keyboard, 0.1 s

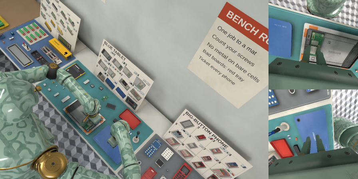R 83 1196 397, 0 100 0, -69 0 -72, 19. L -69 1250 540, 0 100 1, -72 -1 69, 19. Base. Camera 1282, 13 84 53, 99 -15 0

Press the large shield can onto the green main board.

L> x4
